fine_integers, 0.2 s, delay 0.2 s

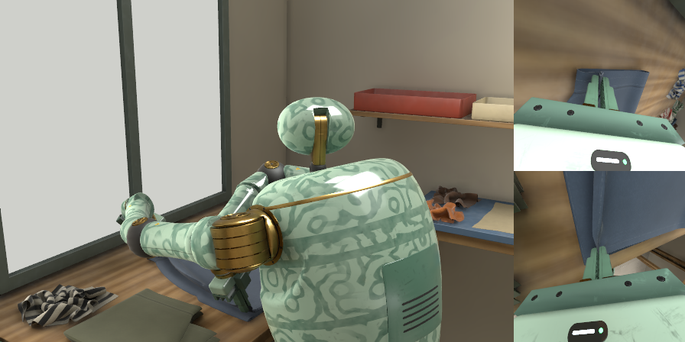R 323 86 27, -2 -41 -91, 31 -87 39, 2. L 771 66 27, 31 -45 -84, 14 -85 51, 6. Base. Camera -634 853 685, 74 -63 -25, -65 -76 -1
32297,8554,2740,26881,4220,-1214,246,77145,6595,2656,25875,2920,3592,637,0,0,0

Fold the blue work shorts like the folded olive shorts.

32262,8597,2853,26886,4235,-1194,113,77137,6640,2830,25877,2924,3602,402,1,18,1
